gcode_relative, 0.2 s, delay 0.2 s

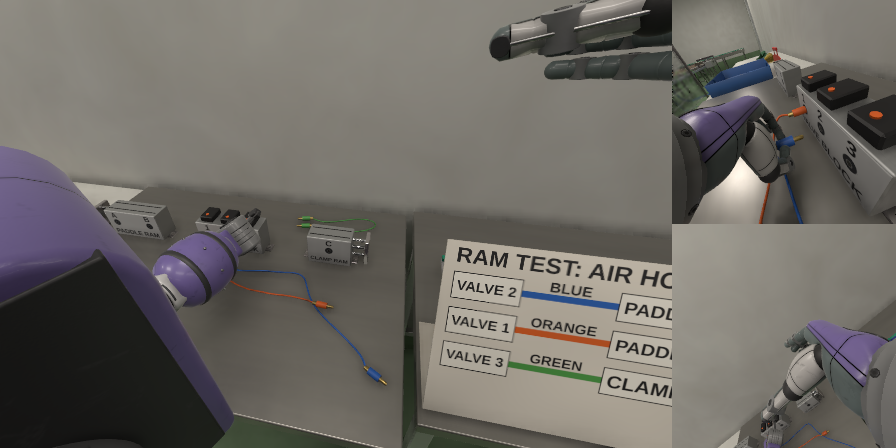R 354 102 573, 1 97 -23, 100 -1 -1, 96, tips 15 -12 123, 21 106 124, 4 106 125, -13 107 122. L 336 680 37, 23 32 -92, 49 -85 -17, 3, tips 19 -33 107, 18 -58 108, 7 -45 63, -10 -43 56. Base. Head 41 38. Camera 107 57 591, 60 52 -61, 66 -75 0

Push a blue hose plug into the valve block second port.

T2 G91 G1 X6.8 Y4.0 Z0.6 A-0.2 B0.3 C-0.4 S0.0
